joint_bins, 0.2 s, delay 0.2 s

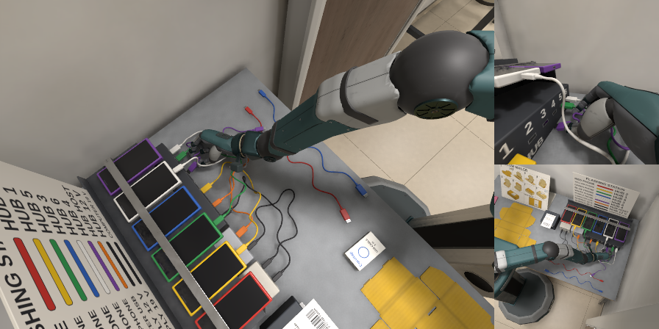R joints -38 89 65 -40 52, 612 483 32, 15 73 -67, 98 -3 19, 9, tips 15 29 124, 15 64 126, 6 43 74. Torso joints 815. Base. Camera 311 502 719, 27 -16 -95, -64 -77 -5

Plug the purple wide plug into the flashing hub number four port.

127 132 122 130 128 25 128 128 128 128 128 128 128 128 128 128 128 128 128
